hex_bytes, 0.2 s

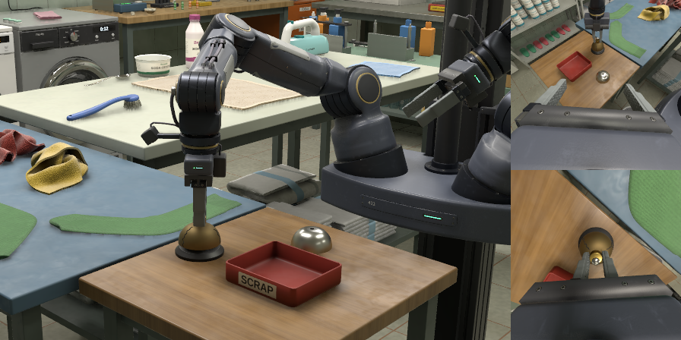R -90 512 1345, -1 100 0, -1 0 100, 23. L 284 325 1367, -79 61 -7, -1 11 99, 110. Camera 581, 0 30 95, 100 -2 0

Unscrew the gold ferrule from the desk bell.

8018047F37F97F42F1E2E800800800800800800000
